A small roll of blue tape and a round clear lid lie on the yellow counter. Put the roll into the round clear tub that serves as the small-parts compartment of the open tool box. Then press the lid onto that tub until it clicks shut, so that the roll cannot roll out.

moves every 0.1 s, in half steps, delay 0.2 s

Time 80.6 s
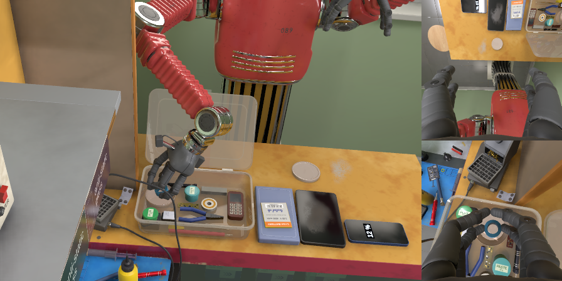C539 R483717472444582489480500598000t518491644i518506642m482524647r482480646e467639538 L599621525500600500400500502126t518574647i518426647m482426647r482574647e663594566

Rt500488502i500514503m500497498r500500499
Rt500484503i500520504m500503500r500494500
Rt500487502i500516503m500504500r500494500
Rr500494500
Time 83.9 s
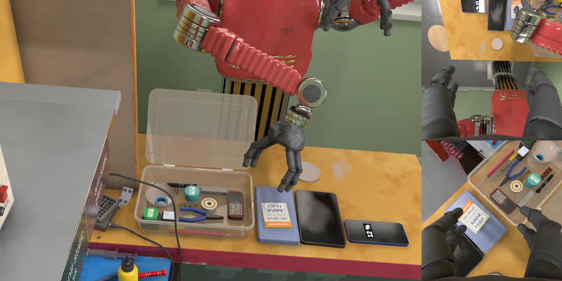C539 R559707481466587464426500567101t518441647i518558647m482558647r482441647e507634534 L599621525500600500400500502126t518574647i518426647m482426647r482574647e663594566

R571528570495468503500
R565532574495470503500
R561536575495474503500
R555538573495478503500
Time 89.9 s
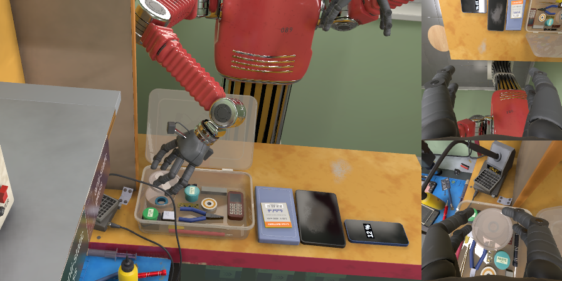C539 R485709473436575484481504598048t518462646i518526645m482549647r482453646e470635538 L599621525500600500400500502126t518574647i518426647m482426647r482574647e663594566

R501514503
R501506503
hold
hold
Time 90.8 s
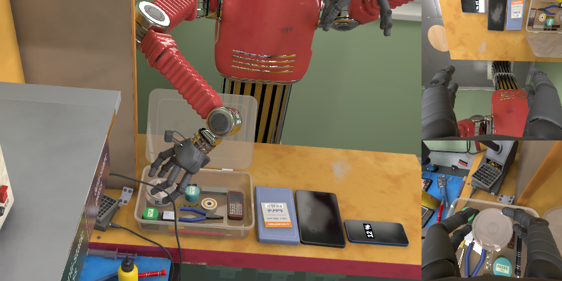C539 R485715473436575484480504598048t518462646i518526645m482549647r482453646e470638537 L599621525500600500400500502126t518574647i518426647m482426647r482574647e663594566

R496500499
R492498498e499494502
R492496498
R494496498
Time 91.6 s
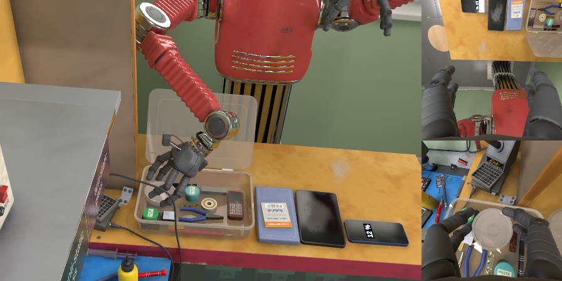C539 R483716472436575484480504598048t518462646i518526645m482549647r482453646e470638537 L599621525500600500400500502126t518574647i518426647m482426647r482574647e663594566

R496502501506500487500
R496502501508500488500
R497502501505500491500
Rt500499500
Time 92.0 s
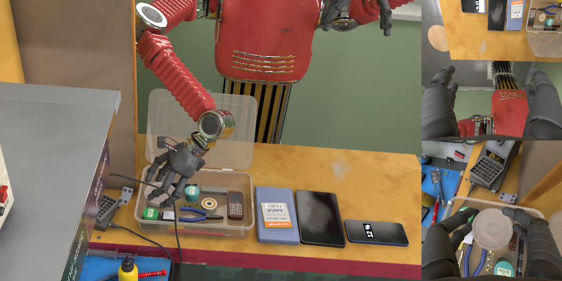C539 R483717472443581488480501598048t518462646i518526645m482549647r482453646e468639538 L599621525500600500400500502126t518574647i518426647m482426647r482574647e663594566

R501498503500500500500t500496501i500506501m500489500r500511500
Rt500490501i500518503m500497501r500502501
R499498502t500488500i500525502m500503500r500496500
Rt500491500m500504500r500495500
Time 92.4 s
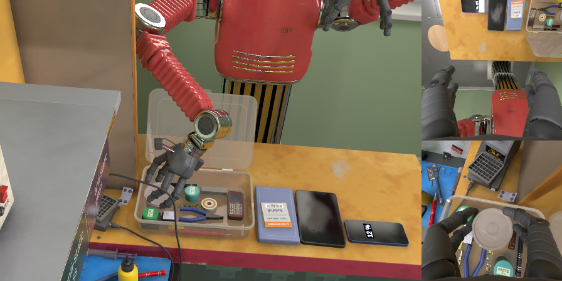C539 R483717472444582489480500598060t518457647i518533646m482549647r482452647e468639538 L599621525500600500400500502126t518574647i518426647m482426647r482574647e663594566

Rt500495500i500511499
hold
hold
R500494500
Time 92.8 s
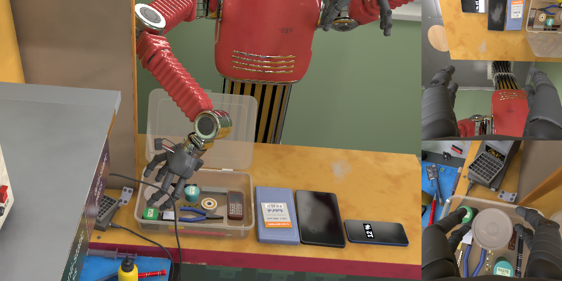C539 R483718472444582489480500598088t518448647i518552647m482553647r482447647e467639538 L599621525500600500400500502126t518574647i518426647m482426647r482574647e663594566

R500484500
R501474503
R501480503
R499490502
hold
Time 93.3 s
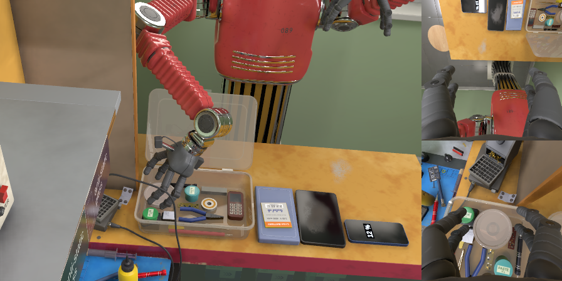C539 R483715472444582489480500598089t518448647i518552647m482553647r482447647e467638538 L599621525500600500400500502126t518574647i518426647m482426647r482574647e663594566

Rt500503500i500498500m500499500r500502500
Rt500507500i500495500m500495500r500505500
Rt500510500i500491500m500492500r500509500
Rt500509500i500490500m500490500r500511500
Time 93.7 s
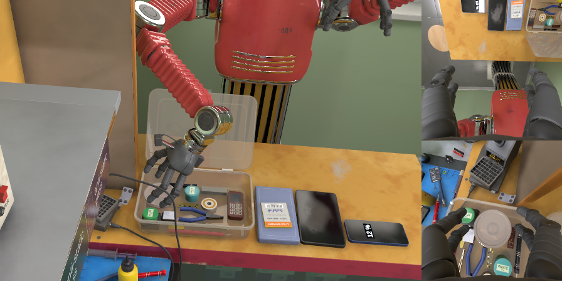C539 R483714472444582489480500598086t518449647i518552647m482552647r482448647e467638538 L599621525500600500400500502126t518574647i518426647m482426647r482574647e663594566

Rt500506500i500489500m500489500r500511500
Rt500504500i500495500m500490500r500505500
Rt500503500i500495500m500495500r500505500
Rt500504500i500496500m500496500r500504500
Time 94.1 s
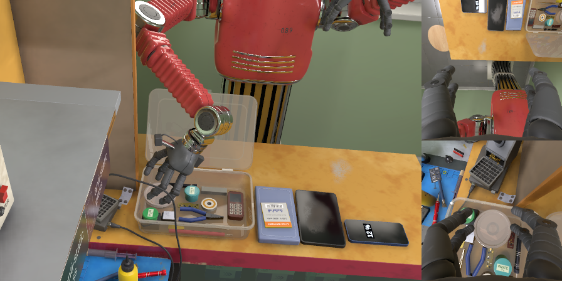C539 R483714472444582489480500598064t518460647i518540647m482540647r482460647e467638538 L599621525500600500400500502126t518574647i518426647m482426647r482574647e663594566

Rt500502500m500497500
Rt500506499i500491499m500490499r500509499
Rt500501500i500499500m500499500r500501500
Rt500501500
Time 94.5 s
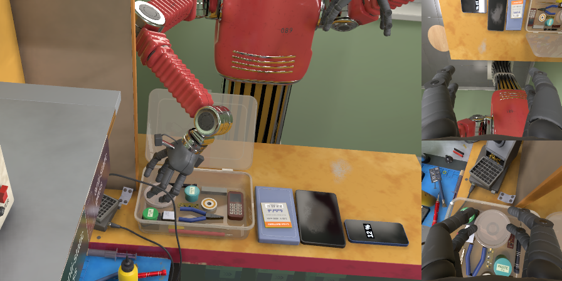C539 R483714472444582489480500598056t518463647i518536647m482535647r482464647e467638538 L599621525500600500400500502126t518574647i518426647m482426647r482574647e663594566

Rt500499500
hold
hold
hold
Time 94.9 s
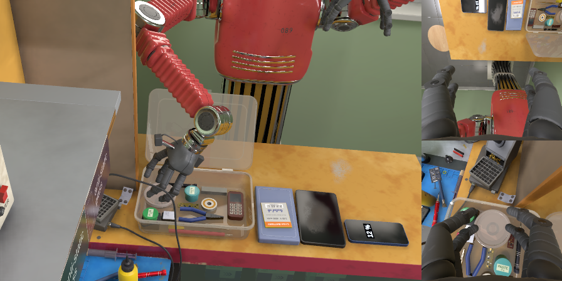C539 R483714472444582489480500598054t518465646i518535647m482534647r482465647e467638538 L599621525500600500400500502126t518574647i518426647m482426647r482574647e663594566

R501502503
R501508503
R499512502
R499512502
R499518502
R499522502
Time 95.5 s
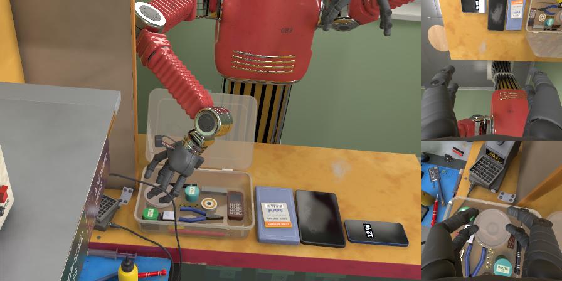C539 R483715472444582489481500598054t518465646i518535647m482535646r482465646e467639538 L599621526500600500400500502126t518574647i518426647m482426647r482574647e663594566

R499528502
R499532502m500500501
R499536502r500499501
R499538502
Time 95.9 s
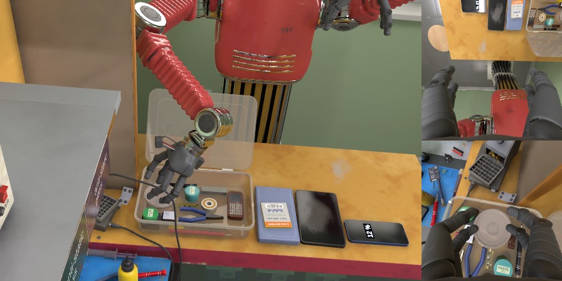C539 R483716472444582488481501598054t518465646i518535647m482535645r482466646e468639538 L600621526500600500400500502126t518574647i518426647m482426647r482574647e663594566

R499538502r500499502
Rm500499502
Rm500499503r500498502
hold
R499534502
R499512502m500499503r500498503
R499486502t500498500i500502500m500501503r500495502
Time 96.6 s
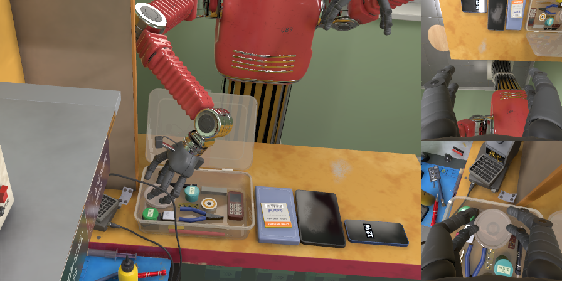C539 R483716472444582488481501598054t518465646i518535647m482536646r482466646e468639538 L600621526500600500400500502126t518574647i518426647m482426647r482574647e663594566

R501452504t500494500i500506500m500506502r500491502
R506420508t500491500i500509500m500510500r500489500
R521410519500500500500t500490500i500511500m500511499r500490499
R530418524t500490500i500511500m500511498r500491498
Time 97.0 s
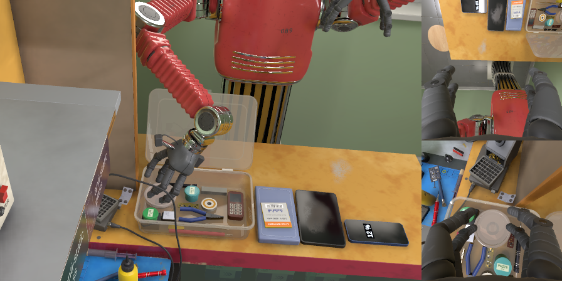C539 R483710472444582489480500598061t518461646i518538647m482538648r482459648e466634539 L599621525500600500400500502126t518574647i518426647m482426647r482574647e663594566

R538432526t500489500i500511500m500511499r500491499
R539444529t500491500i500509500m500509499r500492499
R535456528
R523472520
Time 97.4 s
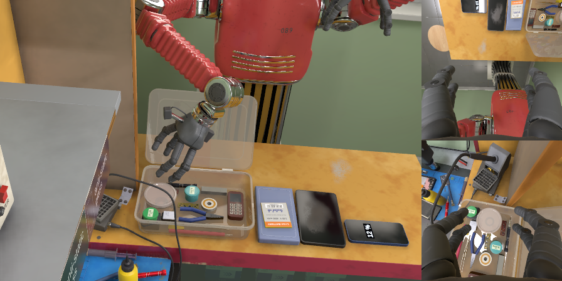C539 R490694477444582489480500598088t518447647i518552647m482552647r482448647e467626541 L599621525500600500400500502126t518574647i518426647m482426647r482574647e663594566

R512486510502502501500
R505494504
hold
hold
